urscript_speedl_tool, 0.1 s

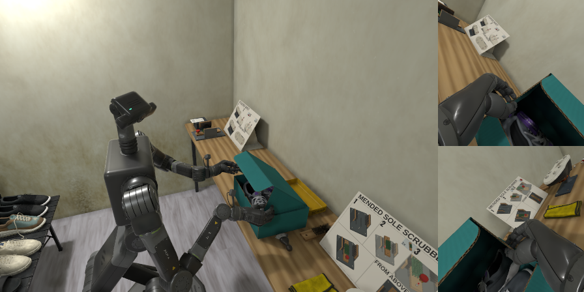R 208 783 863, 71 20 67, 69 0 -73, 2, tips 15 39 123, 22 55 125, 5 56 125, -13 56 121, -27 53 109. L 84 779 1169, 97 21 -11, -11 -1 -99, 4, tips 14 -38 123, 21 -58 126, 4 -57 124, -12 -52 121, -27 -55 109. Base. Camera 1762, -1 48 88, 100 2 0

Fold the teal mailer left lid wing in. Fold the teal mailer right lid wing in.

speedl(in_tool([0.001, -0.002, -0.004, 0.00, 0.00, 0.00]), a=5) # right
rq_move(255) # right
set_thumb([0.000, 0.000, 0.000]) # right
set_index([0.000, 0.000, 0.000]) # right
set_middle([0.000, 0.000, 0.000]) # right
set_ring([0.000, 0.000, 0.000]) # right
set_little([0.000, 0.000, 0.000]) # right
speedl(in_tool([0.068, -0.076, -0.139, 0.00, -0.02, 0.03]), a=5) # left
rq_move(223) # left
set_thumb([0.000, 0.038, 0.006]) # left
set_index([0.000, -0.041, 0.000]) # left
set_middle([0.000, -0.039, 0.006]) # left
set_ring([0.000, -0.039, 0.000]) # left
set_little([0.001, -0.054, 0.000]) # left
set_base([0.000, 0.000, 0.00])
